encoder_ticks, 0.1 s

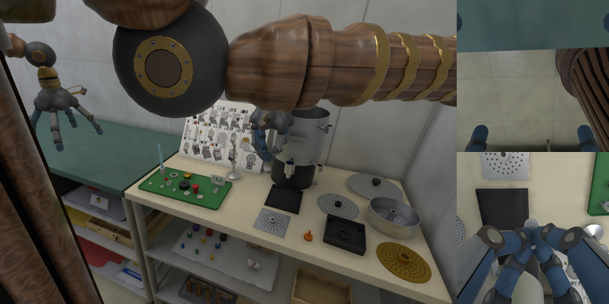R joints 66 89 -96 131 85 -86 21, 513 -273 191, 0 0 -100, 71 70 0, 1, tips 0 -9 179, 9 0 179, 0 11 180, -11 0 178. L joints 103 108 -107 142 -93 65 -10, 354 475 189, 1 0 -100, 68 -74 0, 195, tips 0 110 179, 110 0 179, 0 -110 179, -110 0 179. Torso joints 361. Base. Camera -147 -403 548, 82 34 -46, 39 -92 2
2793,3066,953,3539,3019,1072,2291,1,0,-9,179,9,0,179,0,11,180,-11,0,178,3215,3275,832,3667,995,2792,1939,195,0,110,179,110,0,179,0,-110,179,-110,0,179,361,0,0,2048

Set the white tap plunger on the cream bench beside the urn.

2763,3021,893,3546,2943,1090,2333,0,0,3,171,-9,0,168,0,-9,167,7,0,167,3211,3268,820,3665,981,2790,1943,195,0,110,179,110,0,179,0,-110,179,-110,0,179,367,0,0,2048
